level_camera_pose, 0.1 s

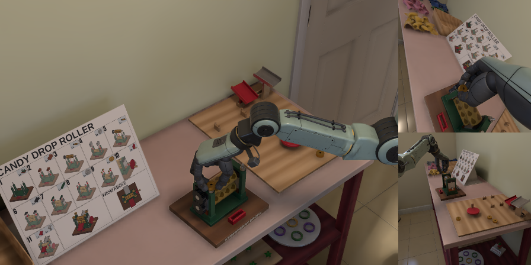R 35 1184 1151, 0 100 0, -98 0 19, 16, tips 20 39 148, 32 74 150, 8 75 149, -13 52 67. Base. Camera 1358, 0 66 75, 100 0 0
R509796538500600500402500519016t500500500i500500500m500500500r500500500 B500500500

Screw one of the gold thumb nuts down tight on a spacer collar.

R509796538500600500411501545001t503524492i497486495m499488495
